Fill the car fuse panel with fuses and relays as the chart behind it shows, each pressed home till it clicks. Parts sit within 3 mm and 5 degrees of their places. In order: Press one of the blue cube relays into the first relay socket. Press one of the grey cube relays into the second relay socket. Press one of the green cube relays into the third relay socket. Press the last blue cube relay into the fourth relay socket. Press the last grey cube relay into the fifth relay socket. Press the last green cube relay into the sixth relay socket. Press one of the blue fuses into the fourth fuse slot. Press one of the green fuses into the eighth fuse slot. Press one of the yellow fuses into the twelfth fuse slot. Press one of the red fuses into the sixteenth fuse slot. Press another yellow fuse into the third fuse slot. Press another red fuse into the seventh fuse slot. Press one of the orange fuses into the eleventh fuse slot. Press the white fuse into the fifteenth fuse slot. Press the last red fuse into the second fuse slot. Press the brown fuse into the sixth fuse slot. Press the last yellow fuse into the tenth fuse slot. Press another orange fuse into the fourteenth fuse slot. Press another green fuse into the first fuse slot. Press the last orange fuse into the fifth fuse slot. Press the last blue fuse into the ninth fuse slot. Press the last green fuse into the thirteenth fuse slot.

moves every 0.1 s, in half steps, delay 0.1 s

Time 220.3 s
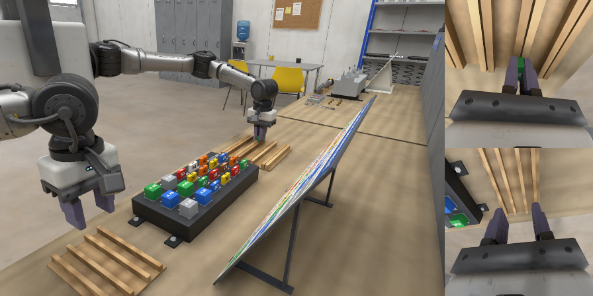C524 R451574340500600500445500416040e373537318 L540598489500600500416500554008e483540546

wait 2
L498476499
L494454494
L478446472
L458452447
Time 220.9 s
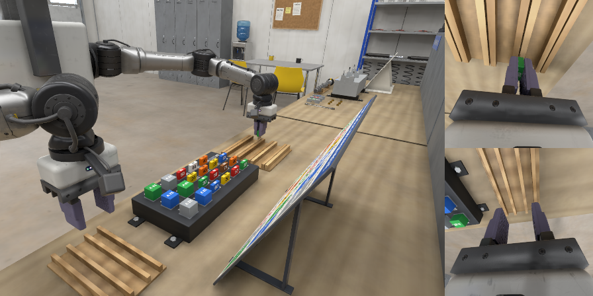C524 R451574340500600500445500416040e373537318 L538590486500600500416500554008e483538547

L443466429
L436480422e512488477
L434490420
L435496419
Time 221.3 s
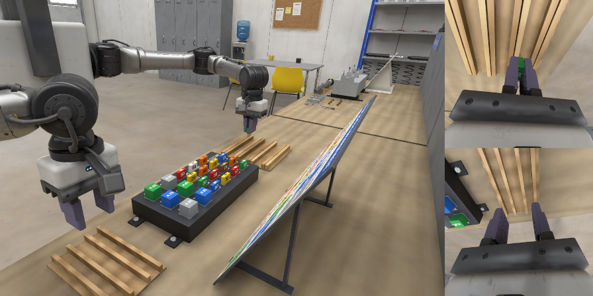C524 R451574340500600500445500416040e373538318 L523585468500600500416500554008e486536542

L435500419
L435500419
L434500420
L434500420
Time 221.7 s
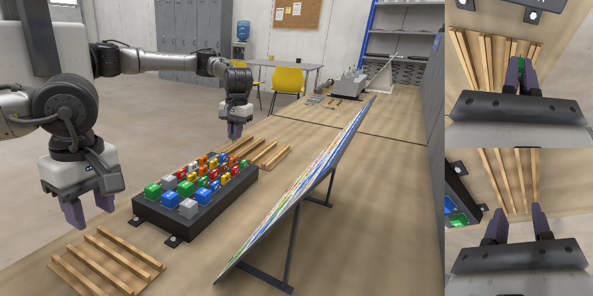C524 R451574340500600500445500416040e373537318 L511585452500600500416500554008e490537531

L438502423e516502441
L442506430e513500442
L457512449e509502456
L474518470
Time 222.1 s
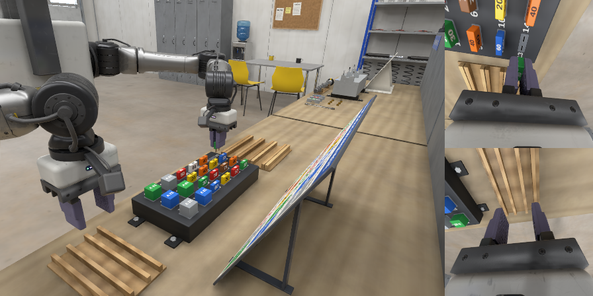C524 R451574340500600500445500416040e373537318 L499586438500600500416500554008e493538519

L489514488
hold
hold
hold
hold
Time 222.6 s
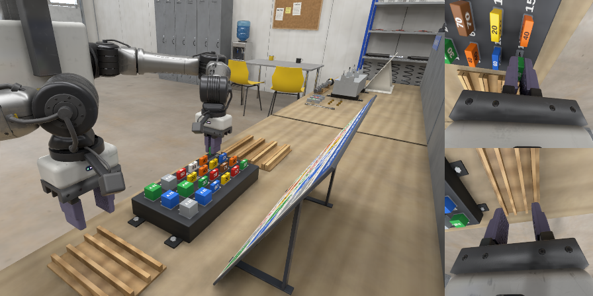C524 R451574340500600500445500416040e373537318 L497588436500600500416500554008e493539517

L500502500
L500506500
L500510500
L500512500
L500512500
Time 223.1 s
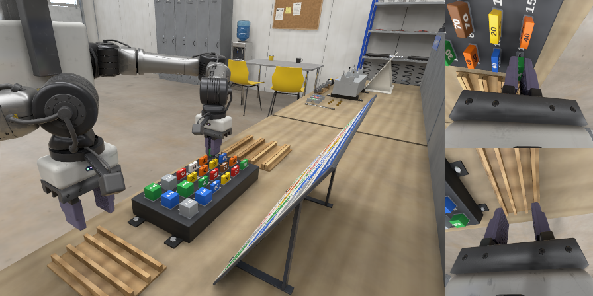C524 R451574340500600500445500416040e373537318 L498590436500600500416500554008e493539518

L500510500
L500508500
hold
hold
L500518500
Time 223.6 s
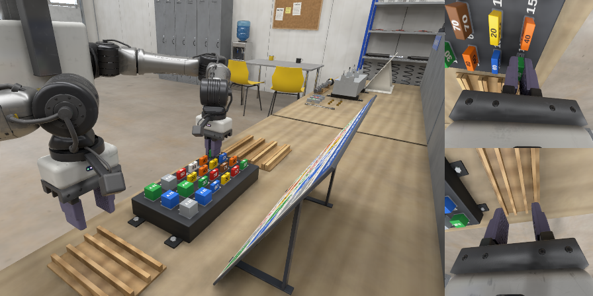C524 R451574340500600500445500416040e373537318 L498590436500600500416500555008e493540517

L500528500
L500530500
L500534500
L500528500
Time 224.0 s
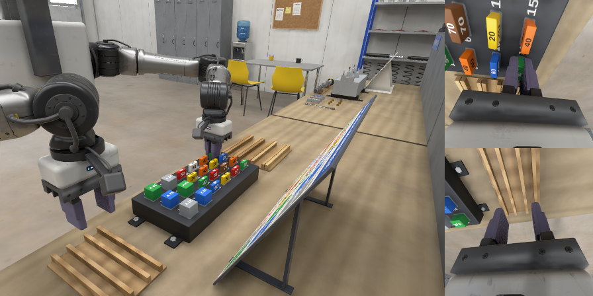C524 R451574340500600500445500416040e373537318 L498592436500600500416500555008e493541517

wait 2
L500516500
L500504500
L500500500
L500496500
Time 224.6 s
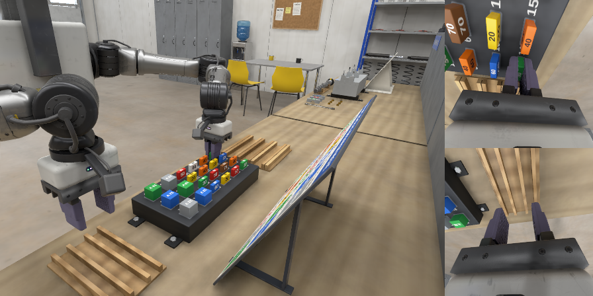C524 R451574340500600500445500416040e373537318 L498592436500600500416500555008e493541517

hold
hold
L500496500500500500514
hold
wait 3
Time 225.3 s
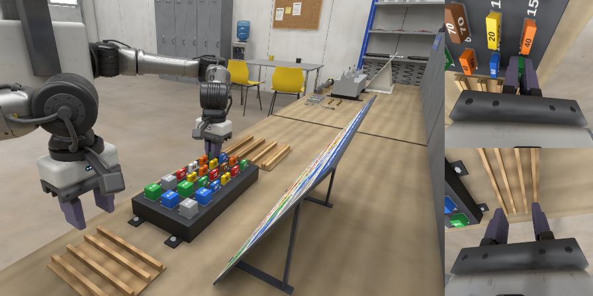C524 R451574340500600500445500416040e373537318 L497592436500600500416500554015e493541517

hold
hold
hold
L500476500
L502448504
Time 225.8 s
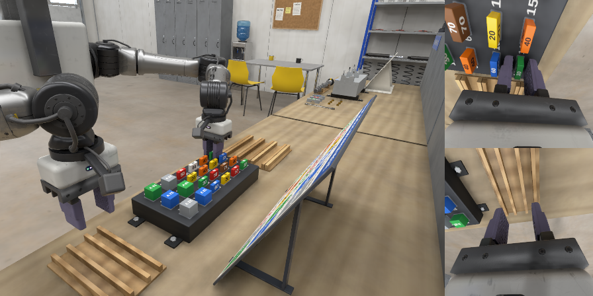C524 R451574340500600500445500416040e373537318 L497590436500600500416500554022e493540517

L512426515
L523422531
L542446557e491470551
L558480580e483484568
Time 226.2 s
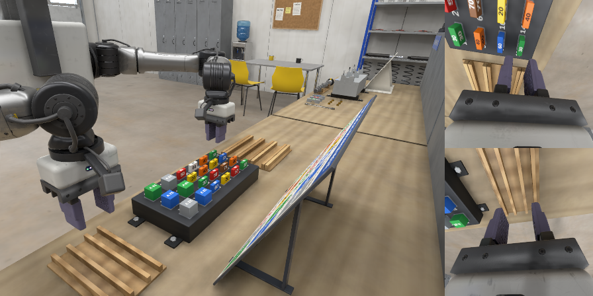C524 R451574340500600500445500416040e373537318 L501576441500600500416500555022e492533524

L565496588e480496573
L566498589e479498567
L566498589
L565498588
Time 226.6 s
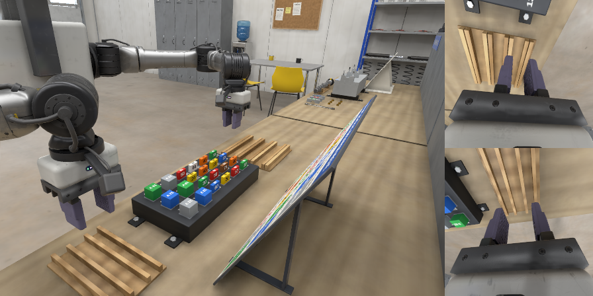C524 R451574340500600500445500416040e373537318 L517574462500600500416500555022e487533539

L563498587
L560498581
L546500562
L531500541
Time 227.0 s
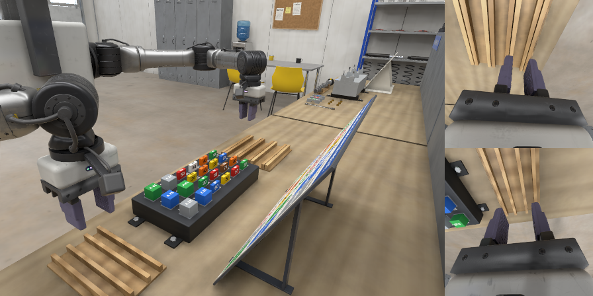C524 R451574340500600500445500416040e373537318 L528574478500600500416500554022e483533547

L516500520
L506500506
hold
hold
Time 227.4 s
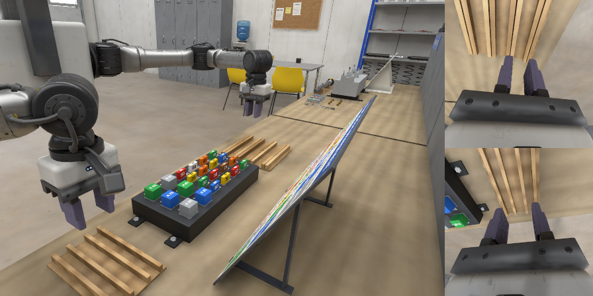C524 R451574340500600500445500416040e373537318 L531574482500600500416500554022e483533548

hold
hold
hold
hold
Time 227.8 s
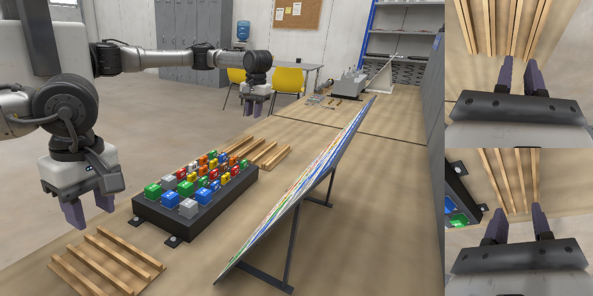C524 R451574340500600500445500416040e373537318 L531574482500600500416500554022e483533548

hold
hold
hold
hold
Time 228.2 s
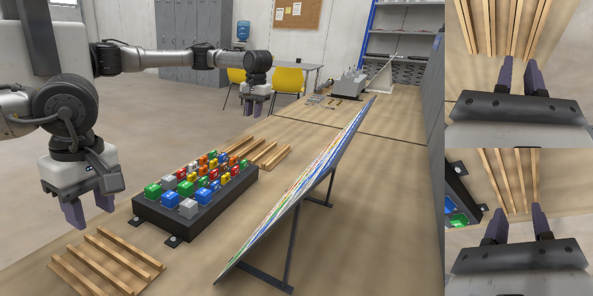C524 R451574340500600500445500416040e373537318 L531574482500600500416500554022e483533548

done
